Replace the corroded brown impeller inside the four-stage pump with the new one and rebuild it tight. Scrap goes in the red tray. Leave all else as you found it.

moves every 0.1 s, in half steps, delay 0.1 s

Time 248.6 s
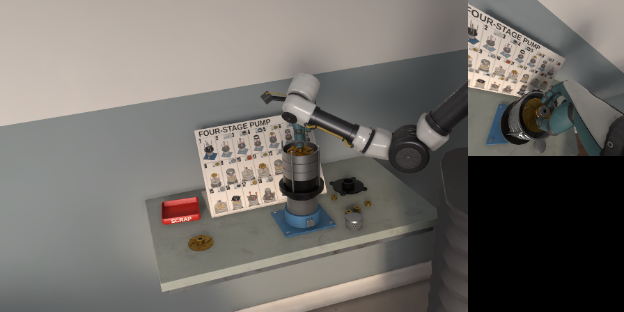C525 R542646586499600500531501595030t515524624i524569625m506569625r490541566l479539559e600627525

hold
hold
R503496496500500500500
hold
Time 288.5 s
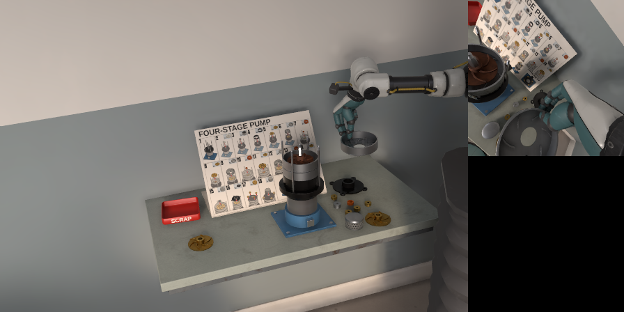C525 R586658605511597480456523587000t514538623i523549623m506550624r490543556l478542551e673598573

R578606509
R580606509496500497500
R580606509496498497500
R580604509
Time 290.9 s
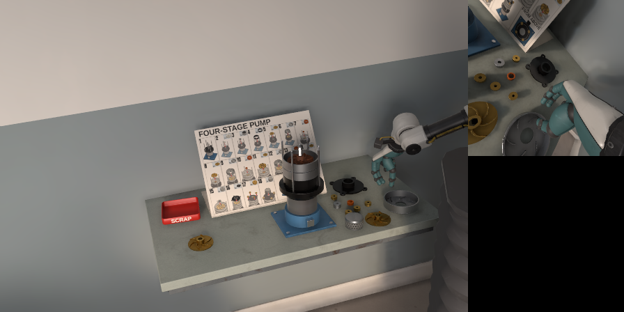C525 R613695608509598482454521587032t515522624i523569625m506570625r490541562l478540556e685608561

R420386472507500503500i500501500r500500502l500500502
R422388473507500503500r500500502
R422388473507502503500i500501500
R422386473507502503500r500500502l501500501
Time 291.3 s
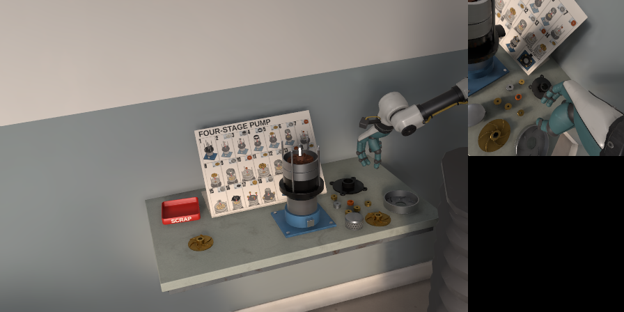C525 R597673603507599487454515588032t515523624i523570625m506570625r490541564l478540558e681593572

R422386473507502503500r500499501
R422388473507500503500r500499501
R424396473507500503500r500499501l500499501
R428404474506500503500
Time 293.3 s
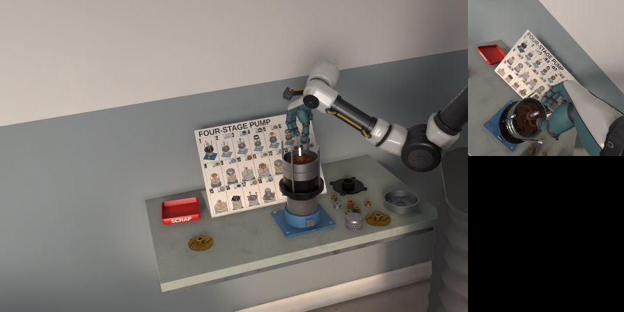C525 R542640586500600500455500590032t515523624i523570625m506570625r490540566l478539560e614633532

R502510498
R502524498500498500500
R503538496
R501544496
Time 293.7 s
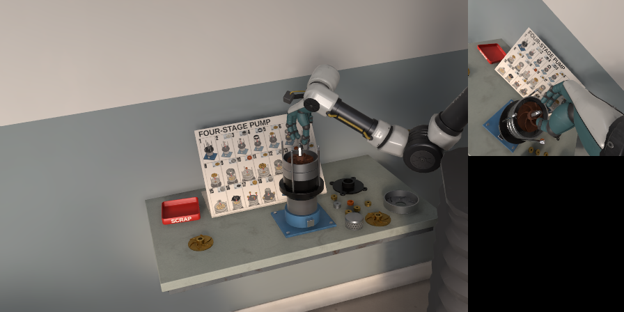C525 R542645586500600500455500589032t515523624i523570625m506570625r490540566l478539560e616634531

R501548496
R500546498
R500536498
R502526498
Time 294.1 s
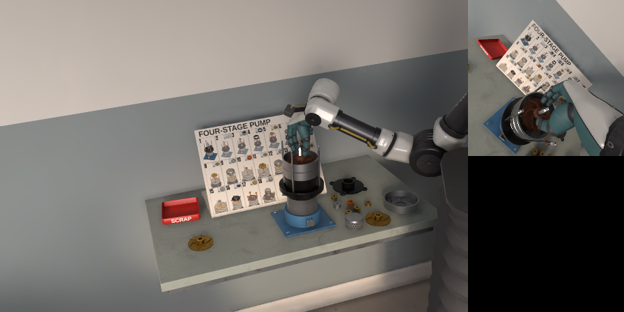C525 R542654586500600500455500589032t515523624i523570625m506570625r490540566l478539560e619636529

R503514496
hold
hold
hold
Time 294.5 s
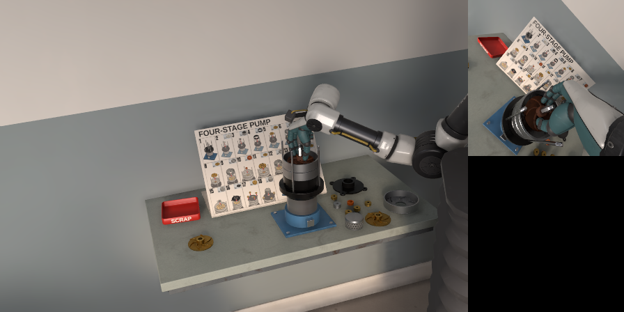C525 R542656586500600500455500589032t515523624i523570625m506570625r490540566l478539560e620637529

Rt500505500i500496500m500496500
R500498498
Ri500495500m500496500
Rt500505500i500495500m500496500
Ri500495500m500496500
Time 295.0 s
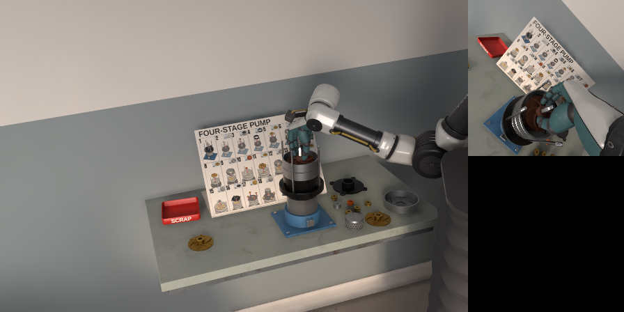C525 R542656586500600500455500589023t515527624i523566625m506565625r490540566l478539560e620637529

Rt500504500i500495500m500496500
Rt500505500i500495500m500495500
Rt500501500i500499500m500495500
Rt500502500i500498500m501500500
Rt501510497i499495498m500498498r500500499l501501499
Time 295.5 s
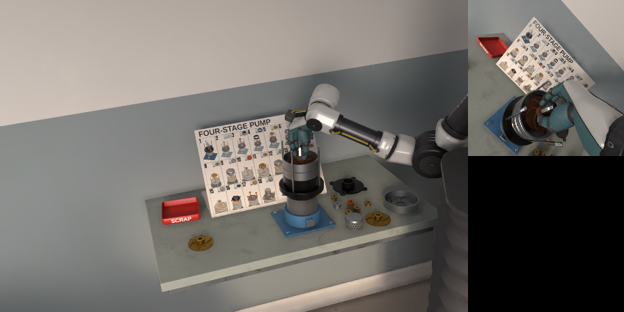C525 R542656586500600500455500589017t515529625i524562626m506561626r490540566l478539560e620637529

Rt501519494i499492497m500494497r500500497l501500497
Rt502523492i498489496m499491496
R500496498r500500497l501500497
R500486498i498488496m499491496r500500497l501500497
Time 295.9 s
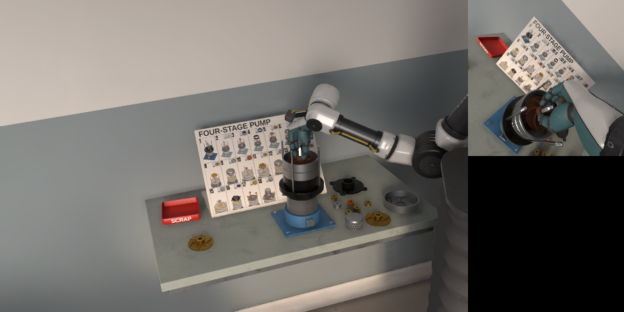C525 R543656586500600500455500589014t515532624i524562625m506560625r490540563l479539557e620637529

R500472498m500491496r500500497
R498452498r500500497l500500498
R500436498r500500497l500500498
R500426498
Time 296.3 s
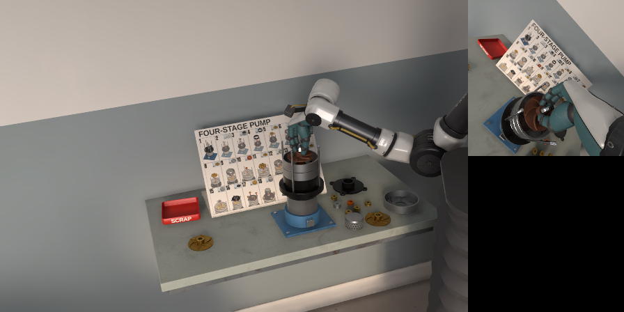C525 R543650586500600500455500589014t515531624i524561625m506560625r490540560l479539554e618635530

R500424498r500501498l500501498
R500432498t502518494i498490497m500493497r500501498
R500442498t502516495i498491497m500494497
R503464496t502518494i498490497m500493497r500501499l500501499
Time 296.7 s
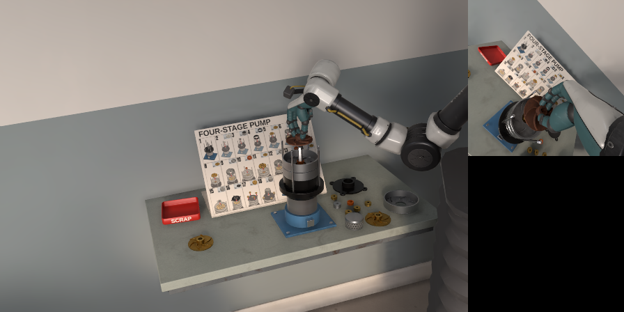C525 R542637586500600500455500589014t515532624i524562626m506560625r490540557l479540552e613632533

Rt502520493i498488496m499492496
R503494496t503521493m499491496r499501499l500501499
Rr499501499l500501499
hold
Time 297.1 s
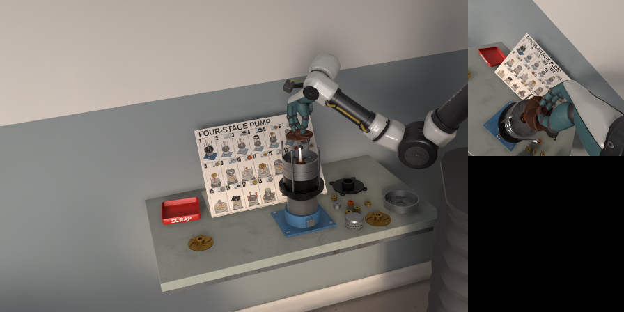C525 R542635586500600500455500589014t515532624i524562626m506560624r490541556l478541551e612632533

B501500500
Ri498487496m500492497r500502499 B505501501
B510502502
B516503503
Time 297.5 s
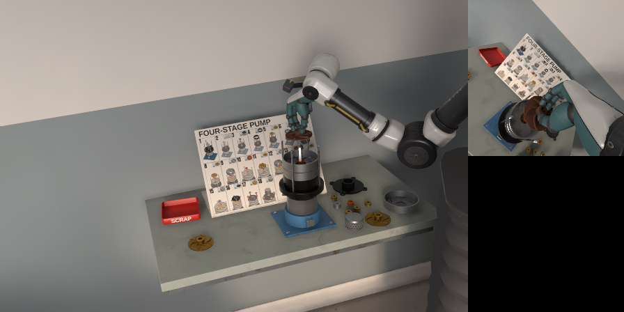C525 R541635586500600500454500589014t515532624i525562626m506560625r490543556l478542550e610632534

B521504503
R494498499 B526504504
B531505505
B535506506
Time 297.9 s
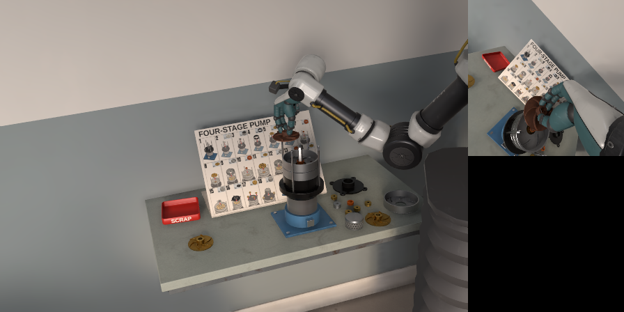C525 R529635586500600500453500588014t515532624i525561626m506559625r490543555l478542550e599632535

B540507507
B543508508
B546509508
B548509508
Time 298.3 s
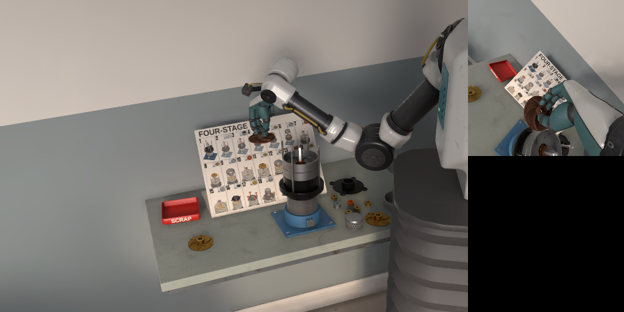C525 R508635586500600500452500587014t515532624i525561626m506559625r490543555l478542550e580632536

B549509508
B552509509
B552509509
B552509509
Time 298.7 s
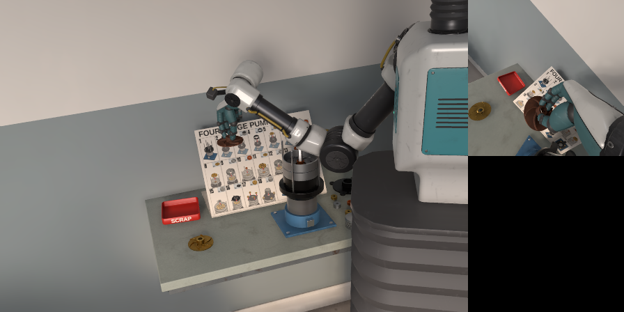C525 R484635585500600500449500586014t515532624i525561626m506559625r490543555l478542550e557631537

B551509509
B550509509
Ri497487495 B549509508
B546509508
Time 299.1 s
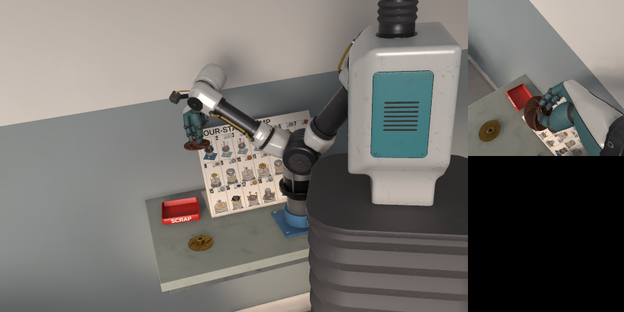C525 R460635584500600500447500585014t515532624i525561626m506559625r490543555l478542550e534632538

B544508507
B540507507
B536506506
B532506506
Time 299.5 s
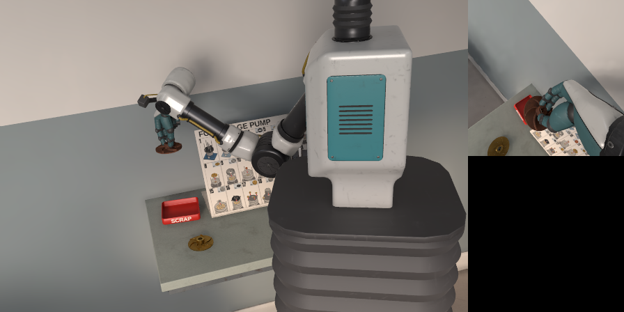C525 R440635582500600500446500584014t515532624i525561626m506559625r490543555l478542550e516632538

B527505505
B522504504
B517503503
B512502502
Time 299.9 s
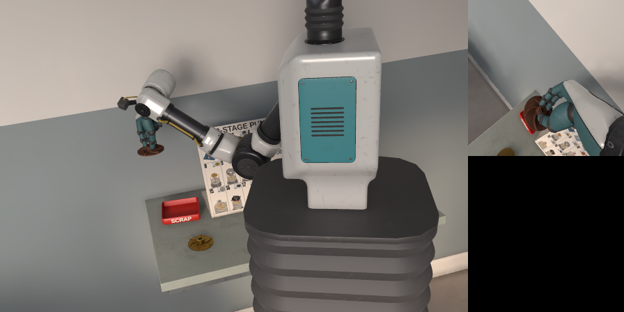C525 R429635581500600500445500583014t515532624i525561626m506559625r490543555l478542550e505632537

hold
hold
hold
hold
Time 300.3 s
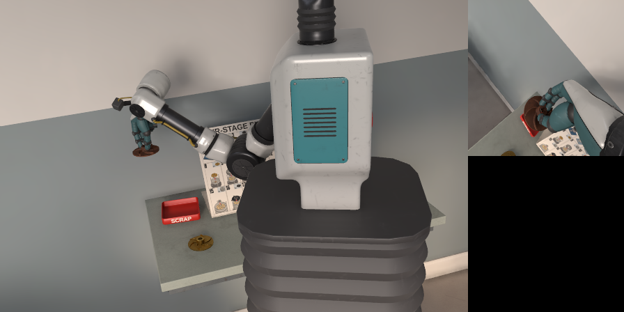C525 R428635581500600500444500583014t515532624i525561626m506559625r490543555l478542550e504632537

hold
hold
hold
hold
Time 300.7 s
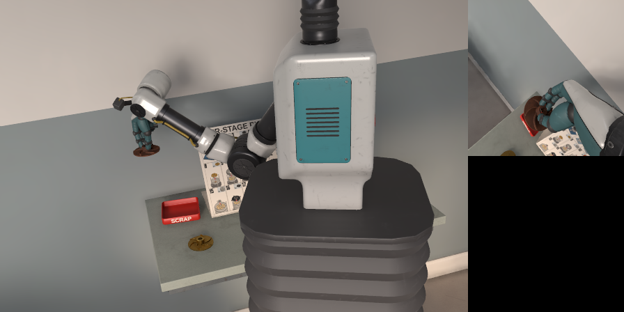C525 R427635581500600500444500583014t515532624i525561626m506559625r490543555l478542550e503631537

Ri497486495m500493497
hold
hold
R502498498
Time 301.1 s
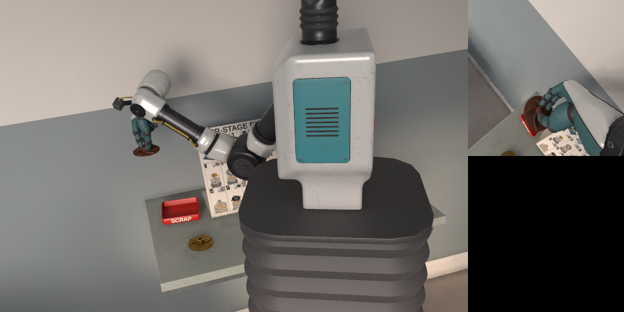C525 R428635581500600500444500583014t515532624i524561626m506559625r490543555l478542550e503632537

R505512505
R509530514
R515560527
R521582539
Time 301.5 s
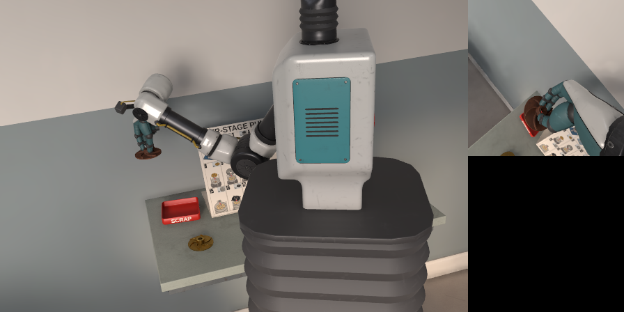C525 R429642584500600500444500583014t515532624i524561626m506559625r490543555l478542550e508633539

R526602546
R529612550
R527614552
R527616552
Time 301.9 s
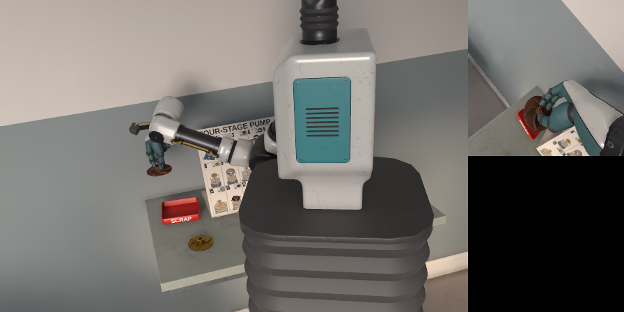C525 R434664594501600499444501583014t515532624i524561626m506559625r490543555l478542550e520636544

R527612552
R529614552
R527608550
R522598545
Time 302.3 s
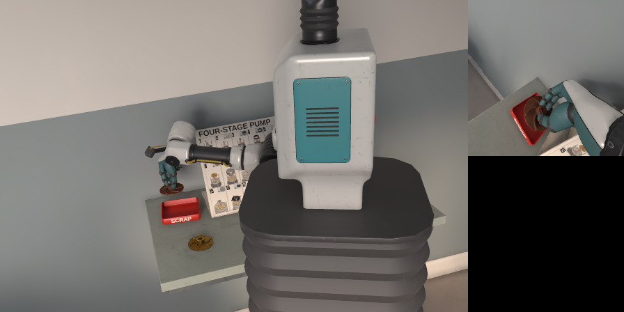C525 R439687605501600499444501583014t515532624i524561626m506559625r490543555l478542550e524636547

R515576529
R507552516
R504526503
hold
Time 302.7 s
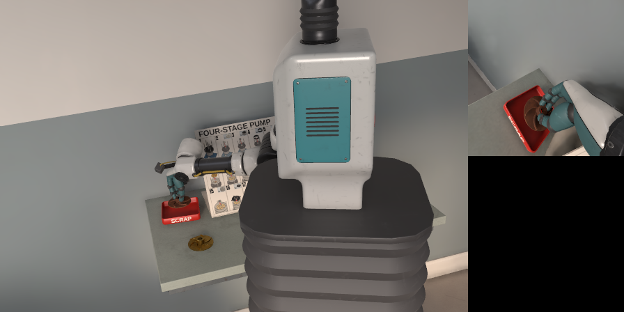C525 R441699609500600499444501583014t515532624i524561626m506559625r490543555l478542550e522635546

hold
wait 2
R500508502502500500500
R499522504
R499534504
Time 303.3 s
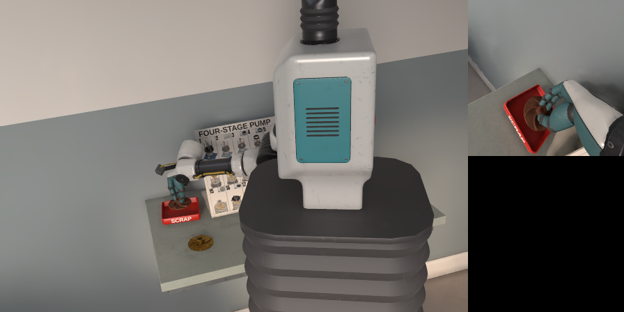C525 R441701610500600500444500583014t515532624i524561626m506559625r490543555l478542550e521635546

R500538502
R500534500
R500524498
R500510498
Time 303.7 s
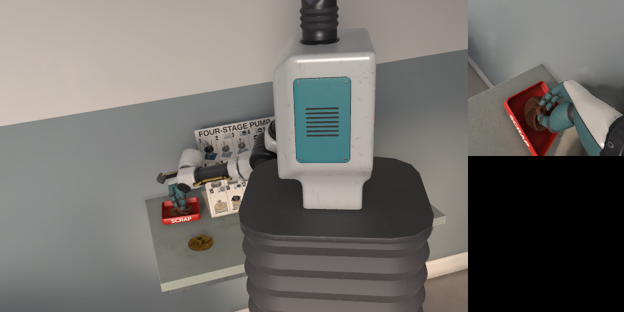C525 R441708610500600500444500583014t515532624i524561626m506559625r490543555l478542550e516634545

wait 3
Rt501511497i498492498m500497499
R502496498t500501500i500499500m500499500
Rt500498500i500502500m500502500
Rt500496500i500504500m500504500
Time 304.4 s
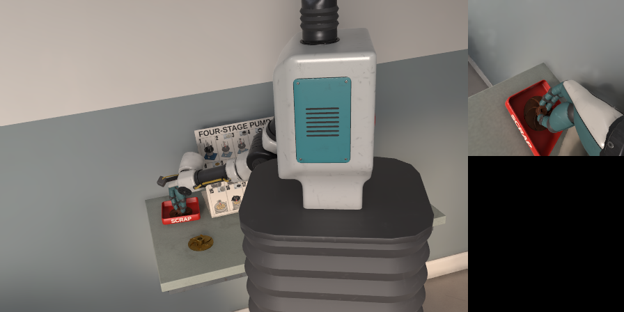C525 R441709610500600500444500583016t515530625i524562626m506560625r490543555l478542550e516634545

Rt500492500i500509500m500510500r500499502l500499501
Rt500492499i500509499m500510500r500496504l501498505
Rt500492499i500506499m500507500r500499505l500499504
Rt500497499r500499503l501498504
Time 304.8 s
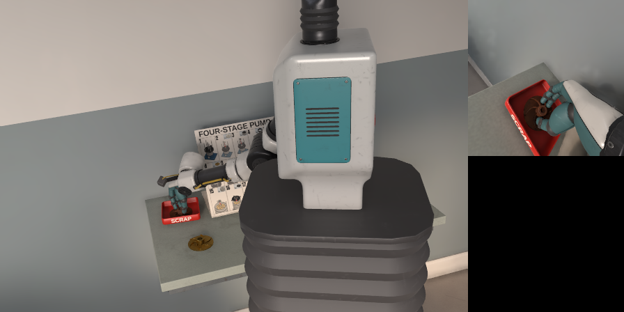C525 R441709610500600500444500583034t515522624i524571625m506570625r490541559l478540554e516634545

Rt500501500i499499500r500500506l500499504
Rl501499504
hold
Rr500500502l501500502
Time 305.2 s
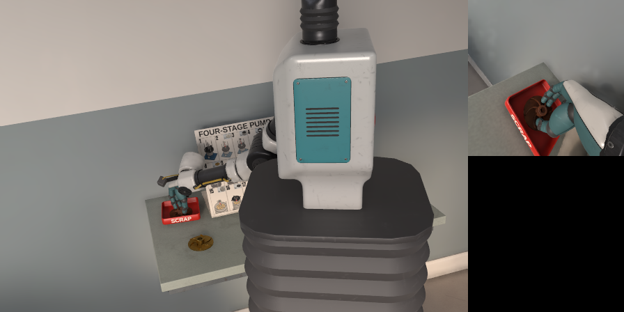C525 R441709610500600500444500583033t515523624i523570625m506571625r490540565l479539559e516634545

Rl500500501
hold
R500486498
R500468498
R507454483500496500500
R521452455500490500500
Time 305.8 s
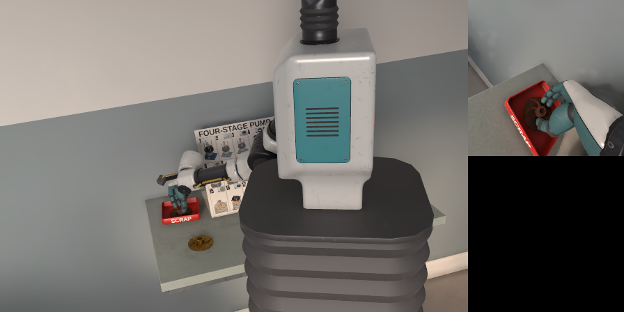C525 R441706610500600501444499583033t515523624i523570625m506571625r490540566l478539559e519635545

R536466419500484500500
R547482393500478500500
R553496376498474500500
R556502370498472500500
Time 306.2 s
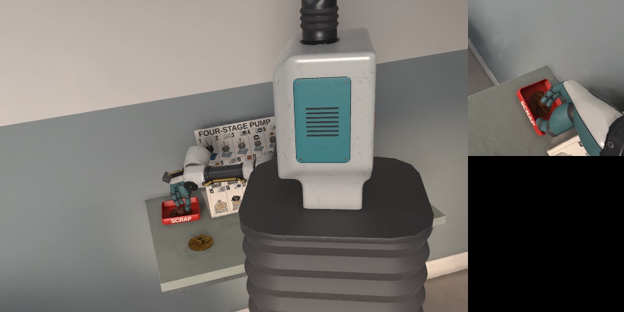C525 R449701591500600501433499574033t515523624i523570625m506571625r490540566l478539559e538641539

R553502376500472500500
R549502381500474500500
R539504404498478500500
R527512432498486500500
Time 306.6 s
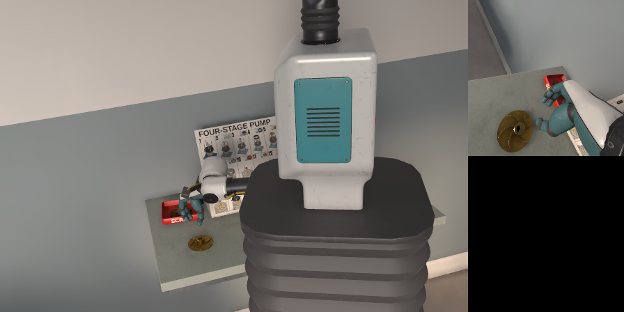C525 R458701571499600501423499563033t515523624i523570625m506571625r490540566l478539559e553644527

R513514464498492500500
R503510484
hold
hold
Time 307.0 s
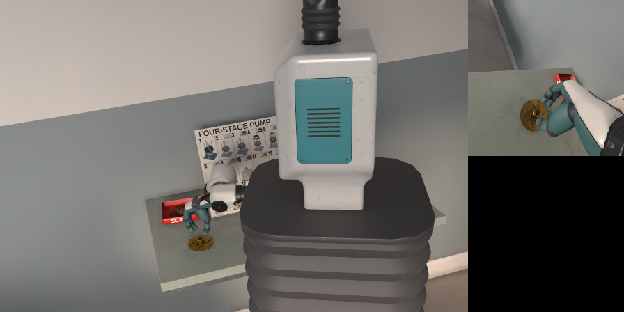C525 R460704564500600500419500559033t515523624i523570625m506571625r490540566l478539559e555645523

R500496498
R500496498
R500500498
R498514500
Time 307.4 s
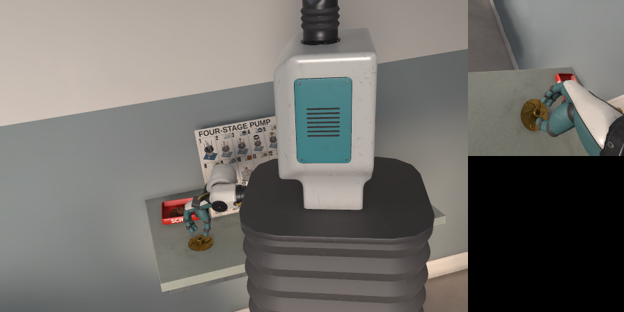C525 R460703564500600500419500559033t515523624i523570625m506571625r490540566l478539559e555645523

R498528502502498498500
R498534502
R498530500
R498518498
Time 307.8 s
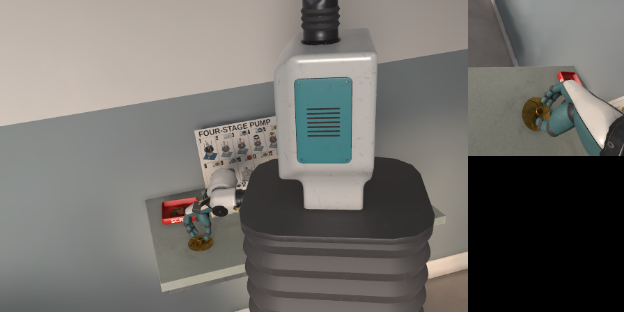C525 R460709565500600501419500558033t515523624i523570625m506571625r490540566l478539559e553645523

hold
Rt500501500m500499500
Rt501509499i500496500m500496499r500500499l501501499
Rt501516497i500493499m500492498r500500497l501500497
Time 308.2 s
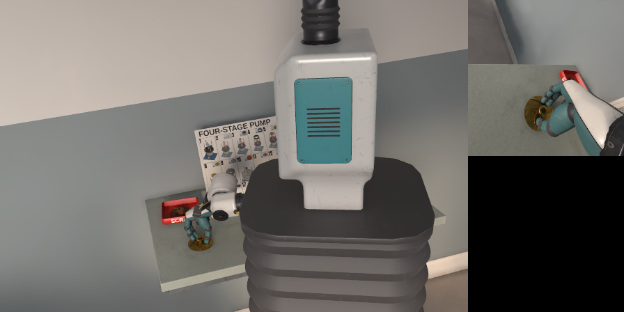C525 R460711564500600501419500558031t515524624i523570625m506570625r490540566l479539559e553645522

Rt502520495i499490498m500491497
Rt501516495i499491498m500492498r500500497l501500497
Rt501514496i499491498m500493498r500500497l501500497
Rt500507499i500494499m500496500
